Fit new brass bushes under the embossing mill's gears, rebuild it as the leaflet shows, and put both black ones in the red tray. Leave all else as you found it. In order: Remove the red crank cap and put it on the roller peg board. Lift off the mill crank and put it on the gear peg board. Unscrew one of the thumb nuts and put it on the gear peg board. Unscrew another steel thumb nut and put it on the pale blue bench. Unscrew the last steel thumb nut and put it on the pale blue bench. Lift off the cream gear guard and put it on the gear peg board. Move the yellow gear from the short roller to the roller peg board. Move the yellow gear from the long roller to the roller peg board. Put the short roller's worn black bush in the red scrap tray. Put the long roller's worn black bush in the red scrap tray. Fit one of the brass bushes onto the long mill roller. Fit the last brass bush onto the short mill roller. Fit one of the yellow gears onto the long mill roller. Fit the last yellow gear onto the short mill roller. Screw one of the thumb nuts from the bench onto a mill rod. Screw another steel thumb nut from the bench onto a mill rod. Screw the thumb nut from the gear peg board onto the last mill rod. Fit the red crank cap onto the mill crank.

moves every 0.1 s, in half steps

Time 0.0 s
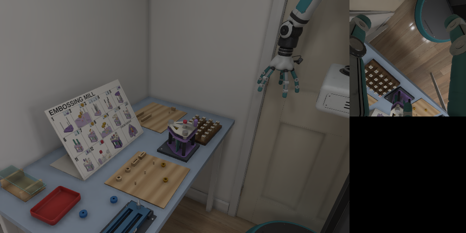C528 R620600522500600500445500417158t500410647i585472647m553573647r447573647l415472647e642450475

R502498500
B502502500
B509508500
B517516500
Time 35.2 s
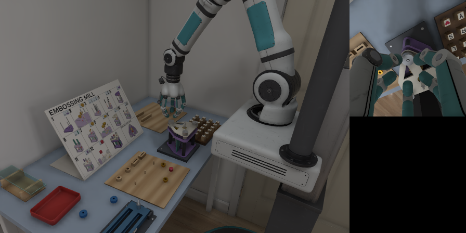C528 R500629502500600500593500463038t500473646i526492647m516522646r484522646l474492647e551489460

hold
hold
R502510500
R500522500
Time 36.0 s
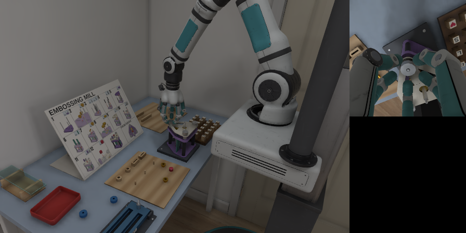C528 R500637502500600500593500463037t500473646i526492647m516522646r484522646l475492647e545492465

R502508501t500504500i495502500m497496500r502496500l506502499
Rt500504500i495502500m497496500r503496500l506502499
Rt500504500i495502500m497496500r503497500l505501500
Rt500504500i495502500m497496500r503496500l505501500
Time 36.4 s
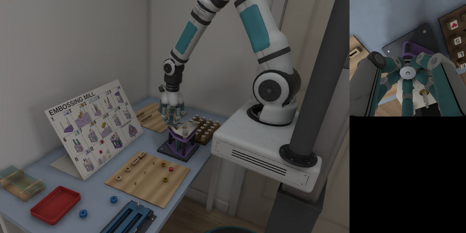C528 R500639503500600500593500463025t500480646i519494647m512517647r488517647l481494647e545493465

Rt500504500i499500500m500499500r503496500l500500499
Rt500501500i497501499m499498499r501499500l503501499
Rt500504498i492503496m495493496r504495497l509503496
Rt500508495i486505492m491488493r507490493l515505493
R502500500500496500500t500510494i483506490m490486491r509487491l517505490
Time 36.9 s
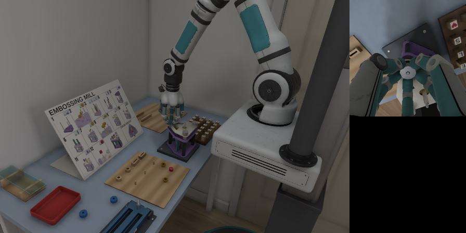C528 R500639502500600500593500463021t500482646i518494647m511515647r489515647l483495647e545493465

R502498500500478500500
R502498500500454500500r509489492
R502498500500426500500i484505491l515506491
R502498500500406500500
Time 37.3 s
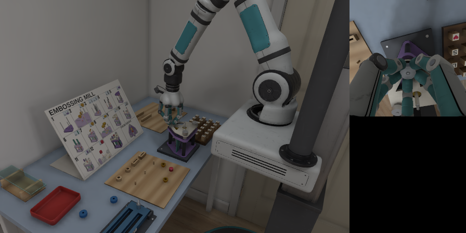C528 R500639502500600500599500487020t500482646i517494647m511515647r489514646l483494647e545493465

R502498500498400500500
R502498500498398500500
R502498500500396500500
R502498500500396502500
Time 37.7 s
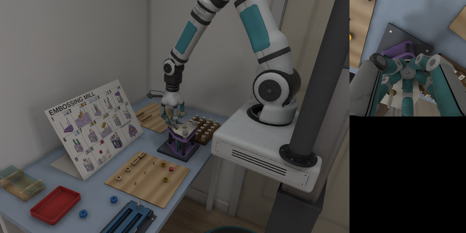C528 R500639502500600500574500567020t500482646i517494647m511515647r489515646l483495647e545493465

R502498500500396500500
R502498501500398500500
R502498501498398500500
R502498500498396500500
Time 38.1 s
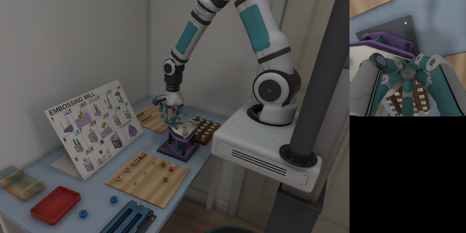C528 R500639502500600500516500599020t500482646i517494647m511515647r489515646l483495647e545493465

R502498500500396500500
R502498500500396500500
R502498500500396500500
R502498500500398500500
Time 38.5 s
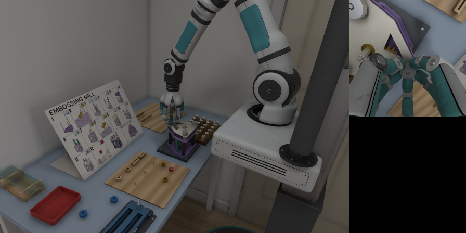C528 R500639502500600500433500575020t500482646i517494647m511515647r489515646l483495647e545493465

R502498500500398500500
R502498500500396500500
R502498500500396500500
R502498500500396500500
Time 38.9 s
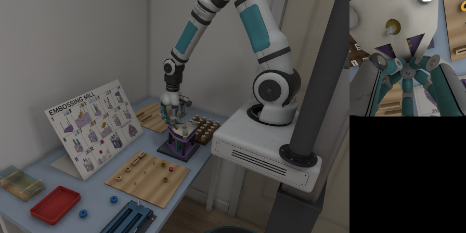C528 R500639502500600500401500516020t500482646i517494647m511515647r489515646l483495647e545493465

R502498500500396500500
R502498500500398500500
R502498500500398500500
R502498500500396500500
